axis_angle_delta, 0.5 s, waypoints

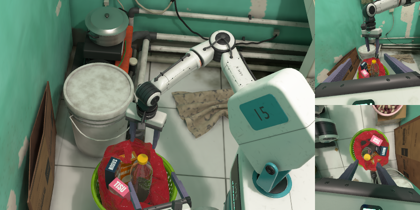R 403 -332 573, 0 0 -100, 96 -29 0, 70. L 367 -114 671, 32 -90 -31, -94 -34 0, 128. Camera 409 646 1988, -3 -63 -78, -100 -5 7

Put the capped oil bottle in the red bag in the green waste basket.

right position: 0.0 0.0 1.2; rotation: -0.33 0.94 0.00 0.4
left position: 0.0 0.0 0.0; rotation: 0.74 0.64 0.22 0.1
